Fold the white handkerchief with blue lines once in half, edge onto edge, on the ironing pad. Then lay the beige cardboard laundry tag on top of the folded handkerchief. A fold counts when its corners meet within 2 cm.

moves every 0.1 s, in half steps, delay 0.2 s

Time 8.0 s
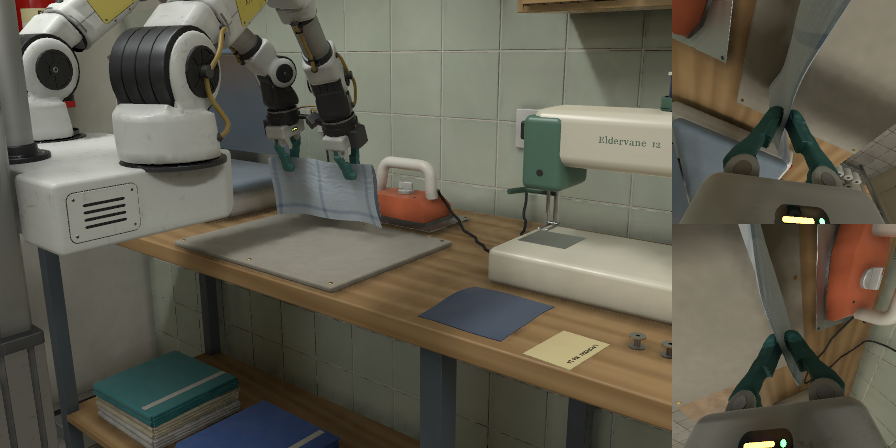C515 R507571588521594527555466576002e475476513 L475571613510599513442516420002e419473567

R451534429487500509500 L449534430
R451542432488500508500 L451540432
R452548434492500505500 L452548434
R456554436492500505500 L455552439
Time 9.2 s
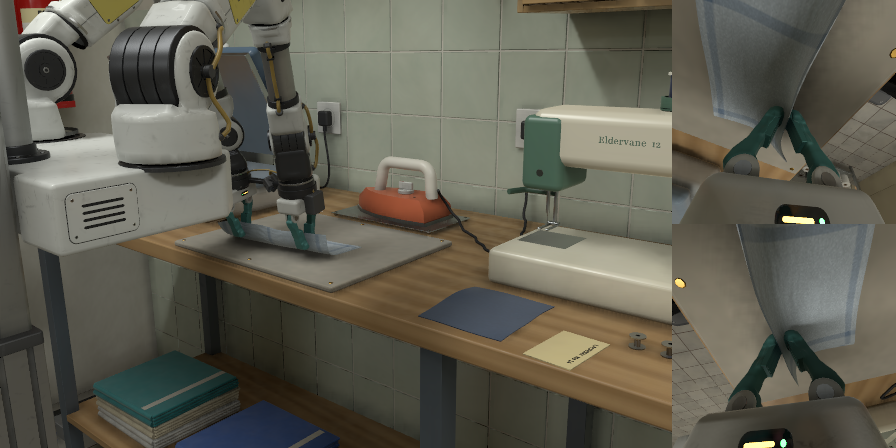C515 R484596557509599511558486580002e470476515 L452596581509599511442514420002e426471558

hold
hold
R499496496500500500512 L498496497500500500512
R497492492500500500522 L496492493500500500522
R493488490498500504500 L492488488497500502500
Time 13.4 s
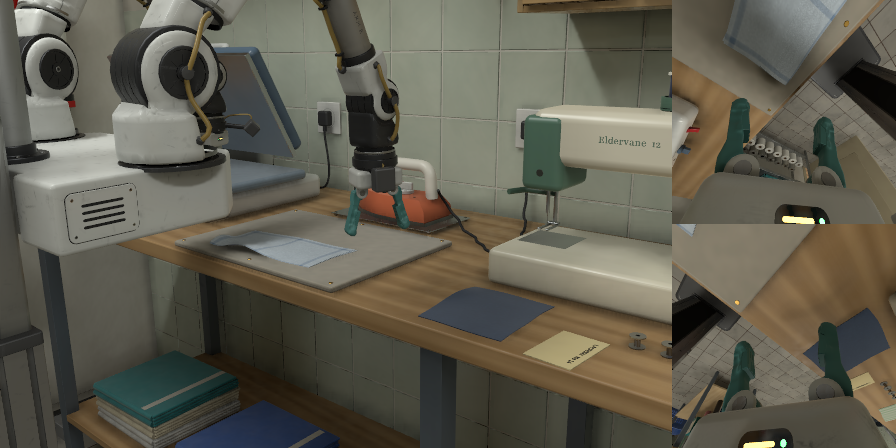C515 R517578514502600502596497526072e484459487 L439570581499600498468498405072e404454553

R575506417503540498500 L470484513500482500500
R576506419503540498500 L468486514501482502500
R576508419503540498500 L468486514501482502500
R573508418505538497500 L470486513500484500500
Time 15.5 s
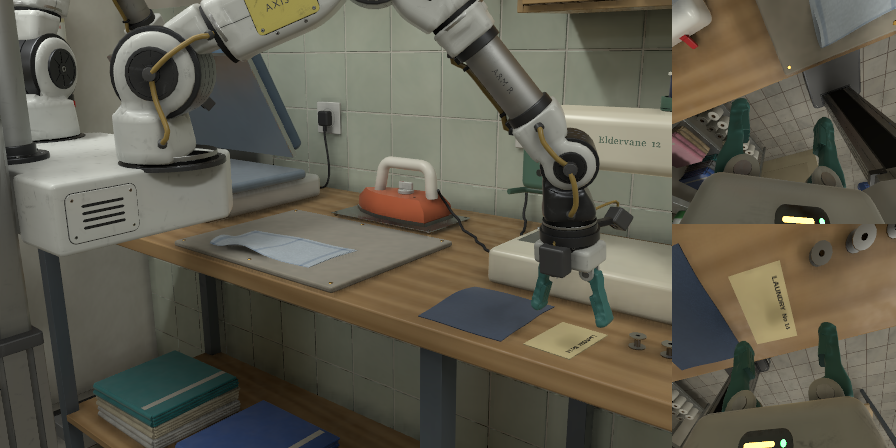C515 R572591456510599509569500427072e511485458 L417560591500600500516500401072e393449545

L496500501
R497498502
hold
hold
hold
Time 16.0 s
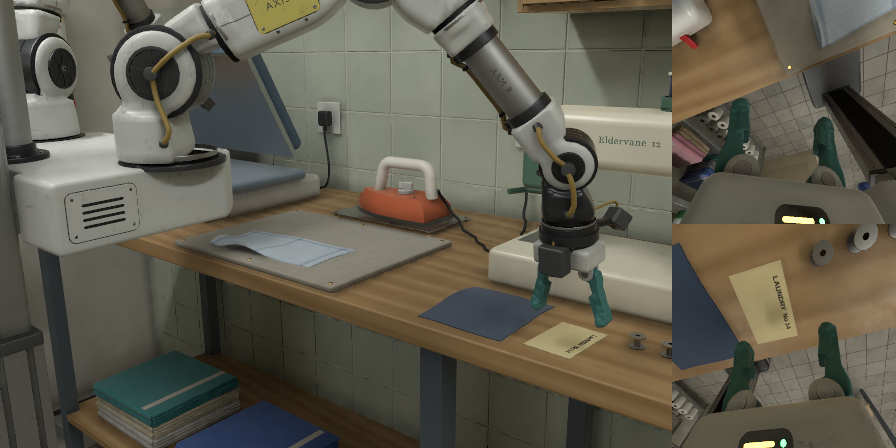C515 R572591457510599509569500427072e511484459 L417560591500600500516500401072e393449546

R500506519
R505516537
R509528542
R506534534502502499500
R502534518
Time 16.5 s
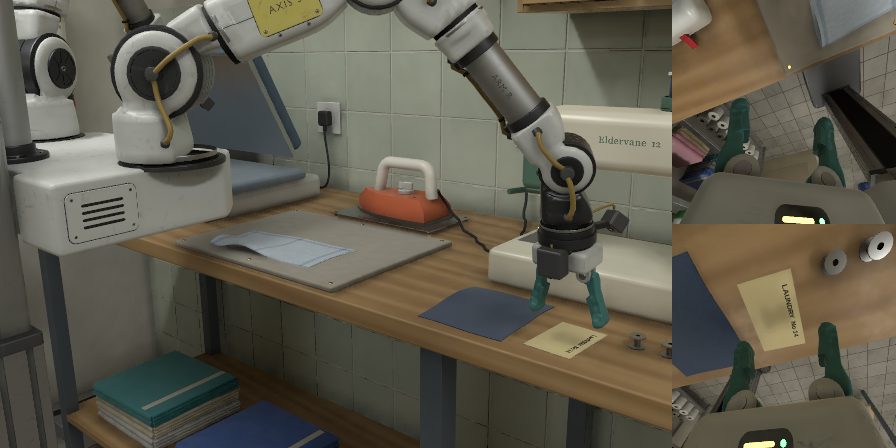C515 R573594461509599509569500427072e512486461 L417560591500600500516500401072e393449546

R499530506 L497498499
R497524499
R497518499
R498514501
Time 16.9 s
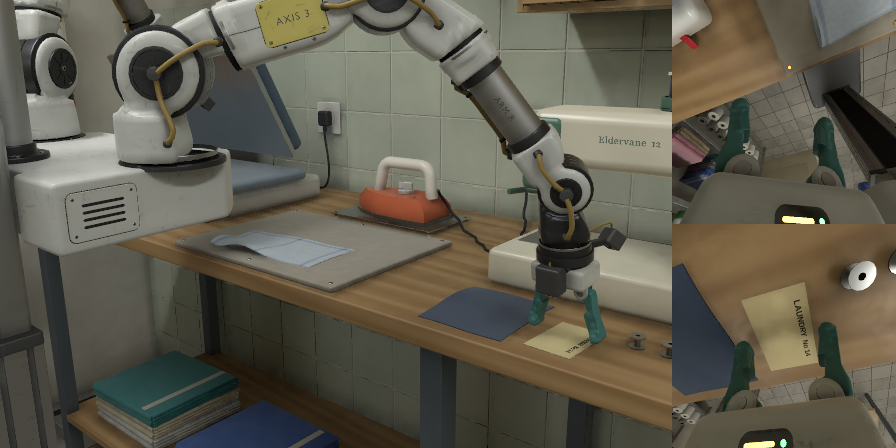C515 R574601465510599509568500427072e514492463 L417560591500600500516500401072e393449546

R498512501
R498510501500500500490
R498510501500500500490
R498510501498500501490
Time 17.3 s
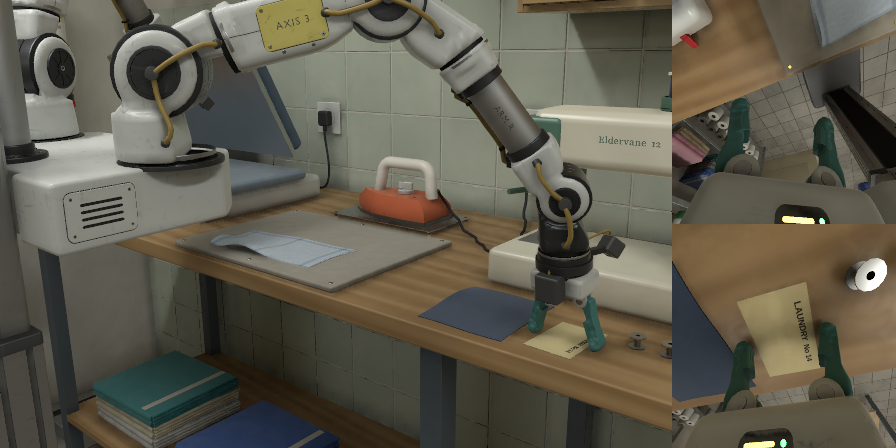C515 R574603464510599510568500427072e515494463 L417560591500600500516500401072e393448546

hold
R498510501500500500500
R499514498502500499490
R499514498500500500490
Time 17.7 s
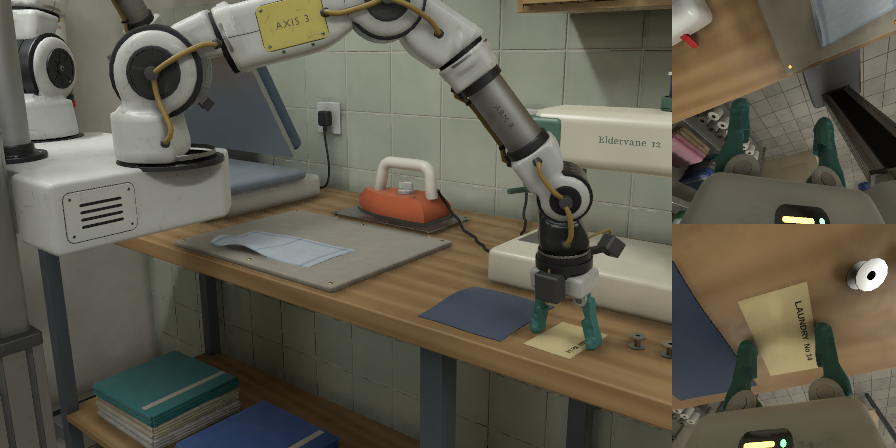C515 R574603465509599509568500427063e515495463 L417560591500600500516500401072e393449546

R499514498500500500490
R499514498500500500490
hold
R499514498500500500497
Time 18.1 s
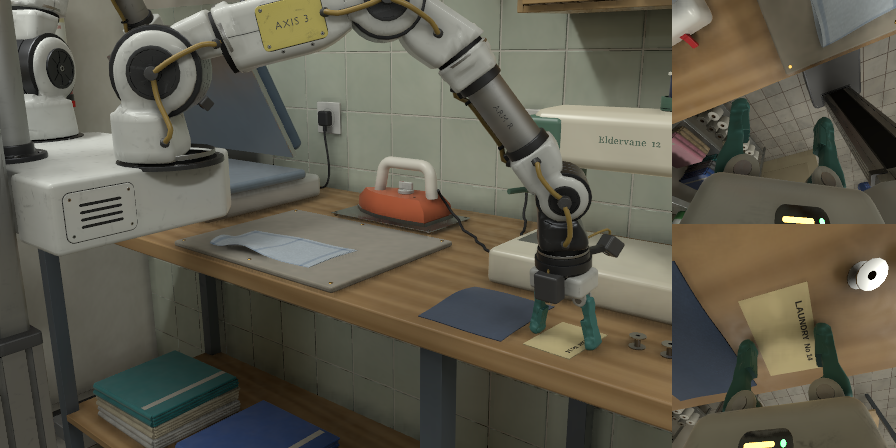C515 R574602465510599509568500427060e515494463 L417560591500600500516500401072e393449546

R501508497
R501504497
R501496497
R501486497
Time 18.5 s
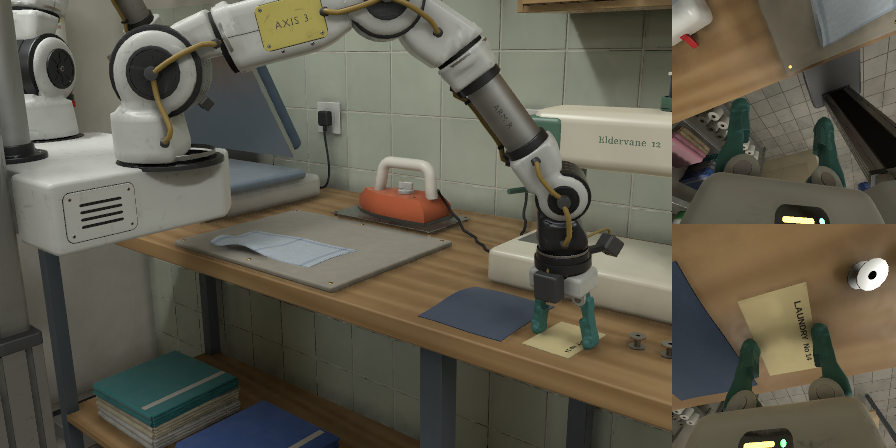C515 R573602465510599509568500427058e515494463 L417560591500600500516500401072e393449546

R499468498
R497458499
R496468501
hold
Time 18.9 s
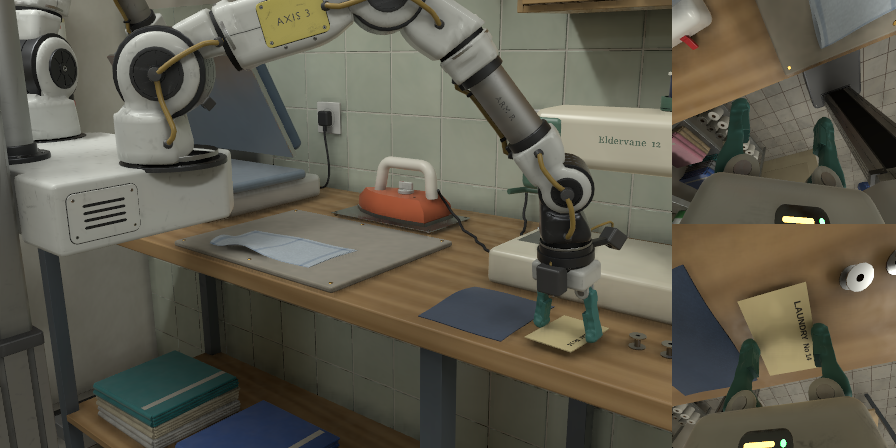C515 R574599464510599509568500427058e514492463 L418560591500600500516500401072e393449546

hold
hold
hold
R483480514
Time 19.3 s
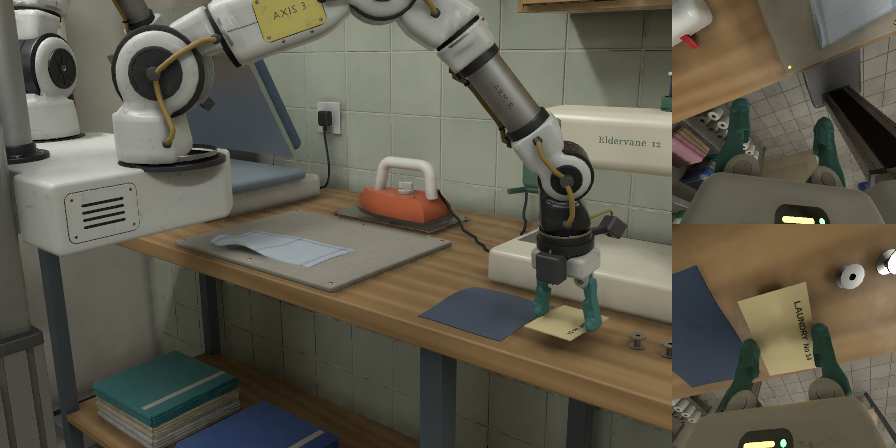C515 R574596465510599509568500427058e513489463 L417560591500600500516500401072e393449546

R468464531500498500500
R447460554500496500500
R431468569
R423476579500496500500
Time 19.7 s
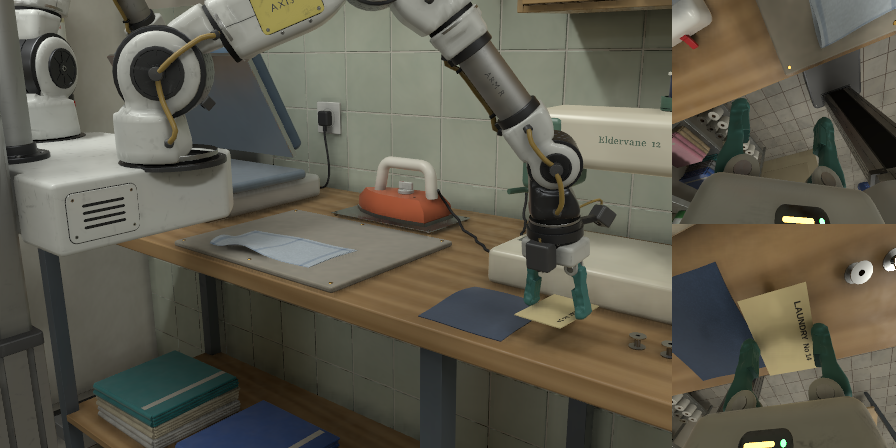C515 R570592469510599509569500427058e512485464 L417560591500600500516500401072e393449546

R421480583
R419484584498496501500
R418488583
R418490583501496502500
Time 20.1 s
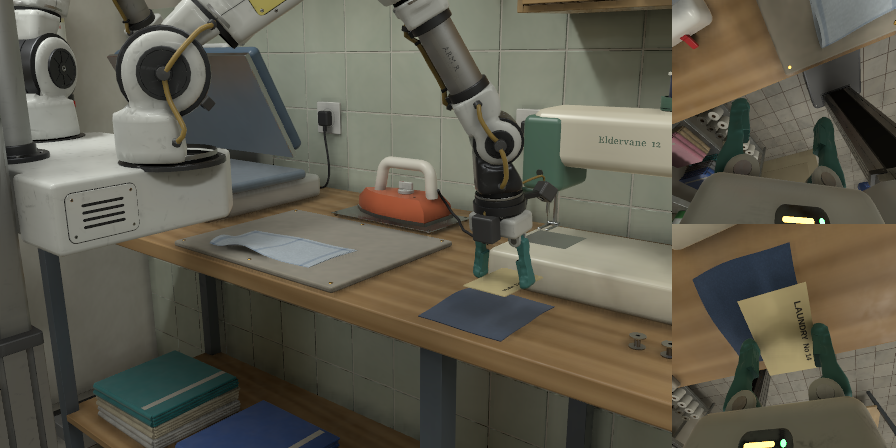C515 R555587485510599509570500429058e504474472 L417560591500600500516500401072e393449546

R420492582501496502500
R421494583
R419496584500496500500
R420496582
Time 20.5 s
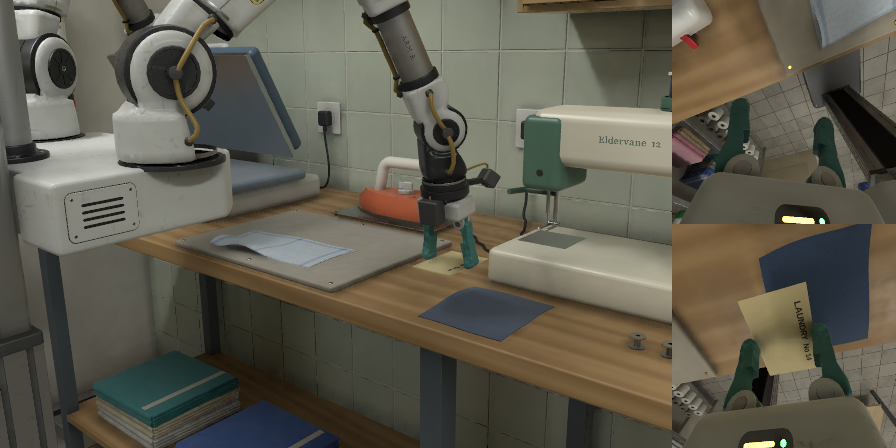C515 R539586501509599509572500431058e497468482 L417560591500600500516500401072e393449546

R421498580500496500500
R421500583
R421502580501496502500
R420502582501496502500
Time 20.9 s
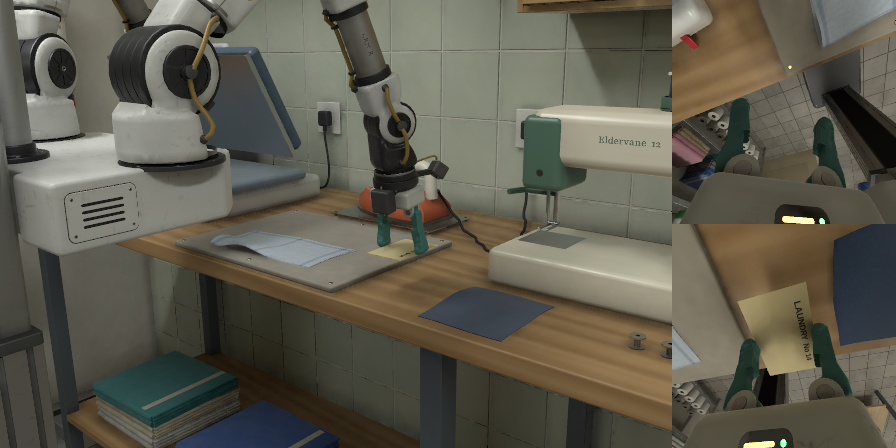C515 R523586519510599509574499432058e487465493 L417560591500600500516500401072e393449546

R421502580
R420504582500496500500
R421506580
R423508579500496500500
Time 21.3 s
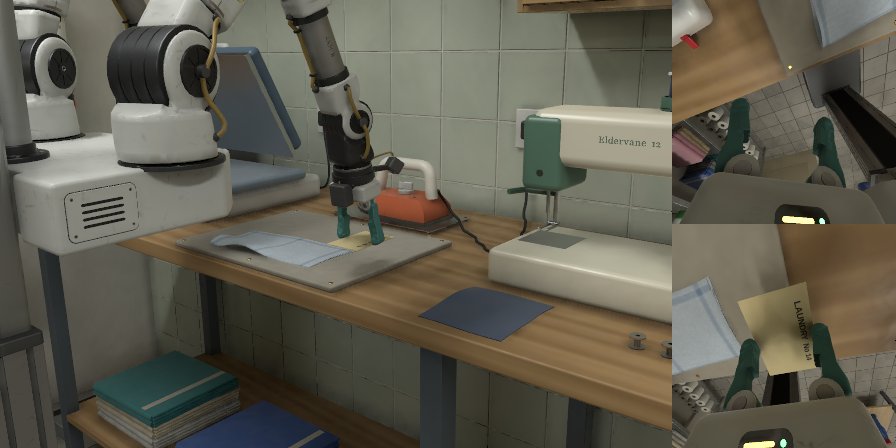C515 R507586535509599509575500434058e476466503 L417560591500600500516500401072e393449546

R421510580
R421514580501496502500
R423516579503496501500e437536539
R430520572502496499500e441540534
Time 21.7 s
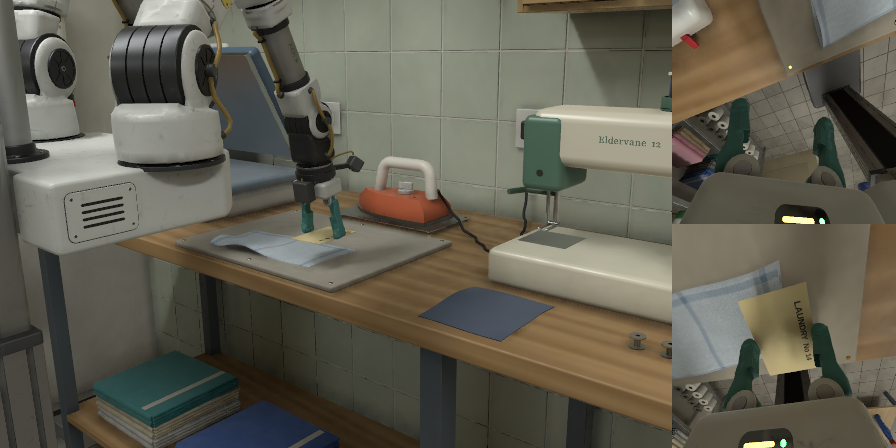C515 R491588552509599509576499436058e464470513 L417560591500600500516500401072e393449546

R438522562502496499500
R451524549
R465524535501498502500
R482522517
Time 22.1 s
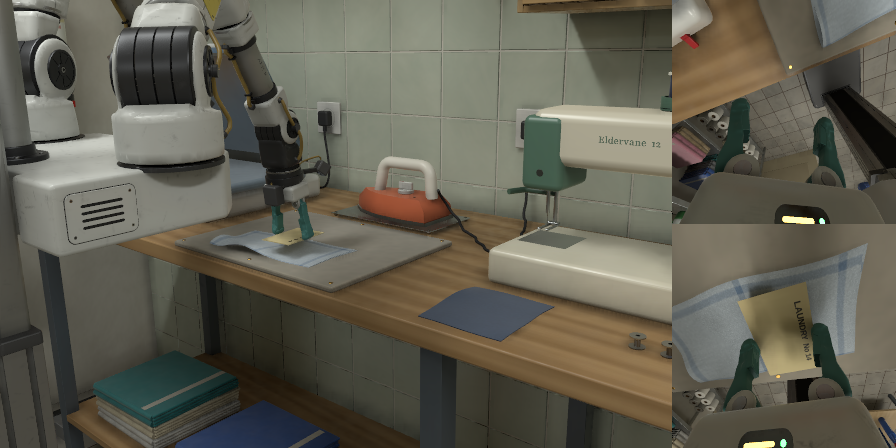C515 R477593567509599510578499438058e452477520 L417560591500600500516500401072e393449545

R495522503
R501516497
R501510497502500499510
hold
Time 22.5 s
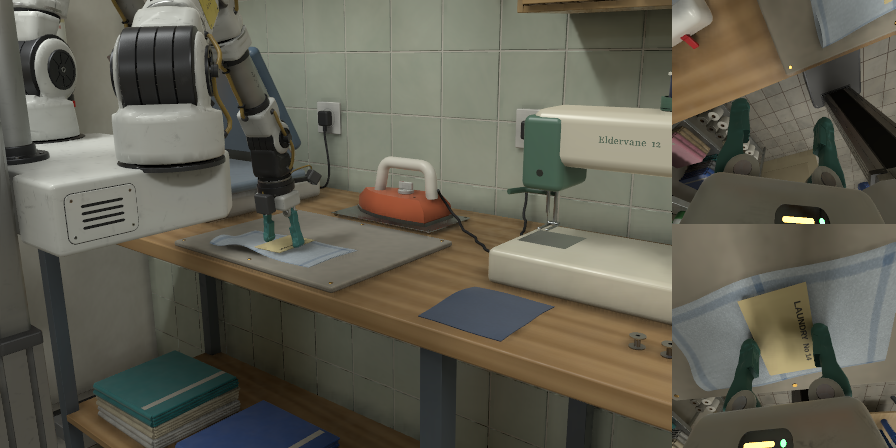C515 R474598570508599509578500438058e449483523 L417560591500600500516500401072e393449545

R501500497
R501500497
hold
hold
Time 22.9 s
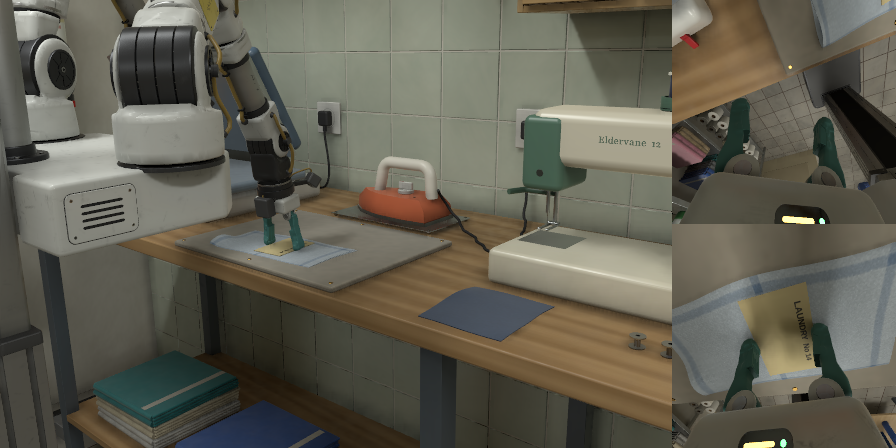C515 R474599570509599510578500438062e449484523 L417560591500600500516500401072e393449545

R501496497500500500504
R501490497
R501480497
R498464494
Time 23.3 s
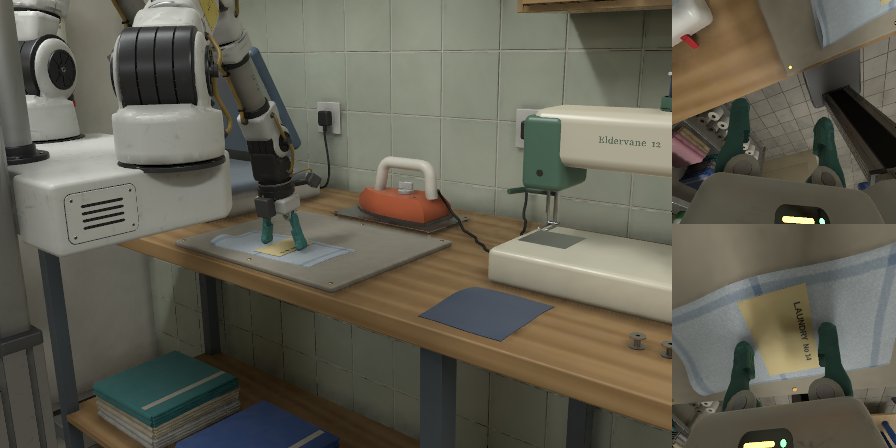C515 R474599570508599510578499438072e450484523 L417560591500600500516500401072e393449545

R497446488
R494432476
R493426464
R491426453
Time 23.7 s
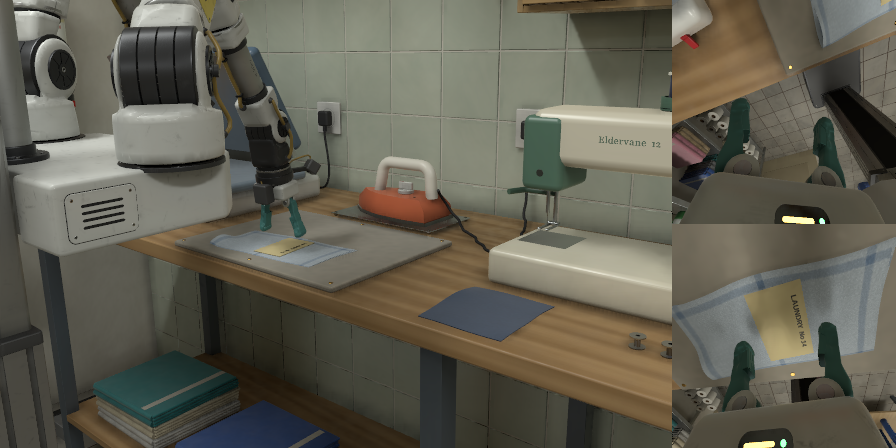C515 R473591569508599510578500438072e449479521 L417560591500600500516500401072e393449545

R490430449
R489440454
R491452465
R496472479
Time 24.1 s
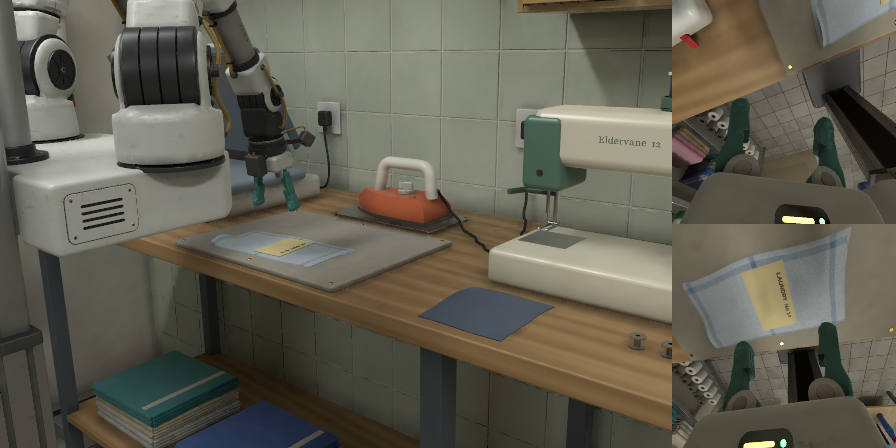C515 R471576560509599511579500438072e446466511 L417560591500600500516500401072e393449545

hold
hold
hold
hold
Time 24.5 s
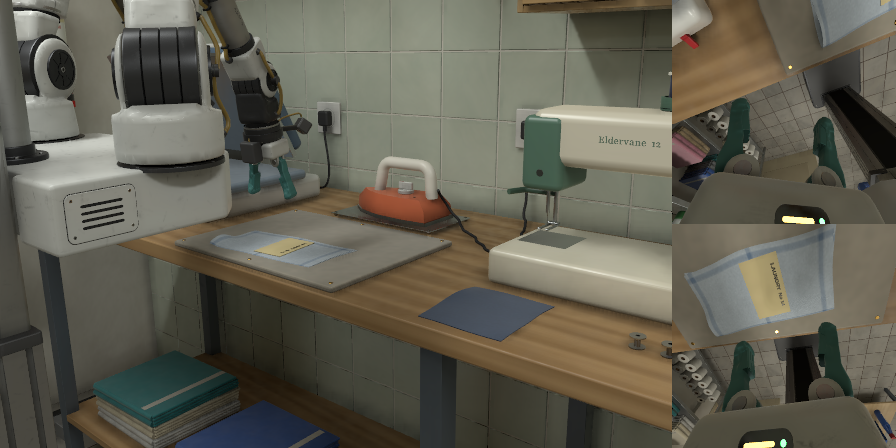C515 R471572557509599510579500438072e445460505 L417560591500600500516500401072e393449545

hold
hold
R501498494
hold
hold
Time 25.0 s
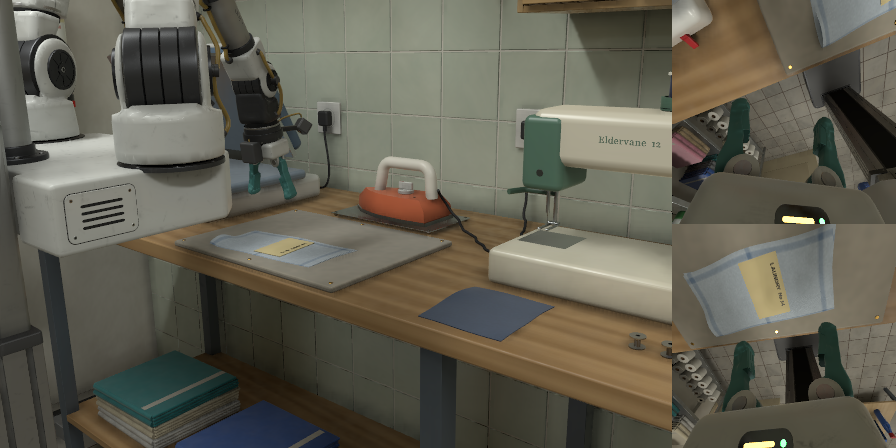C515 R471572557509599510578499438072e445460505 L417560591500600500516500401072e393449545

R501498497
hold
hold
hold
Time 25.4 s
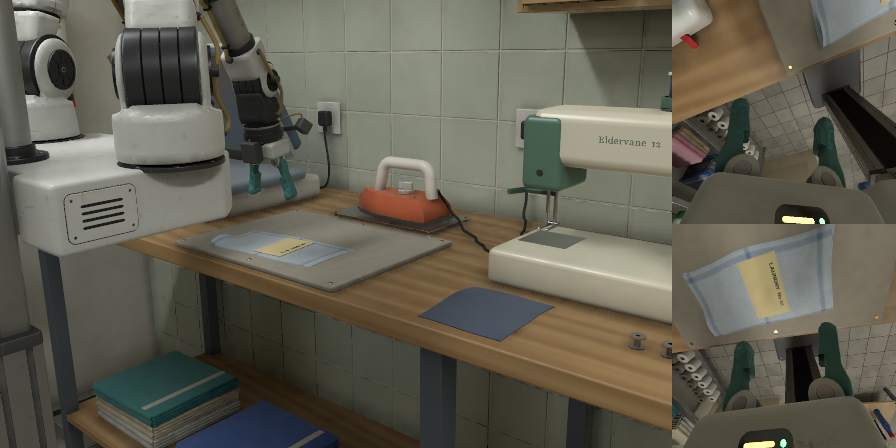C515 R471572557509599510578499438072e445460505 L417560591500600500516500401072e393449545

hold
hold
hold
hold
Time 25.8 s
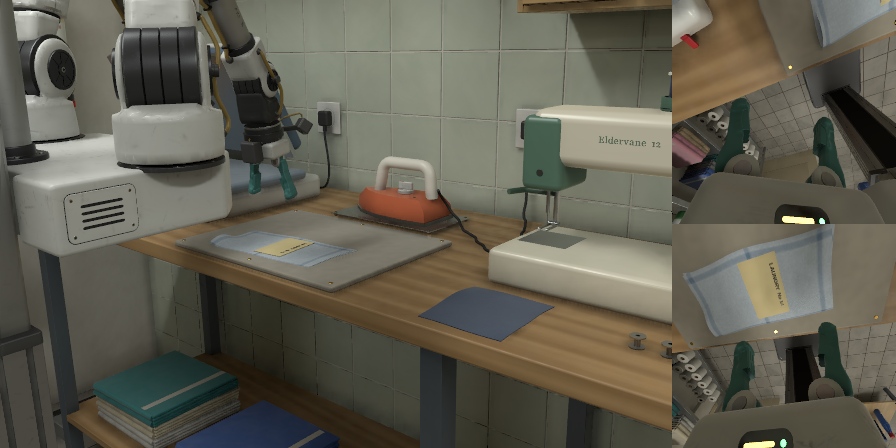C515 R471571557509599510578499438072e445460505 L417560591500600500516500401072e393449545

done
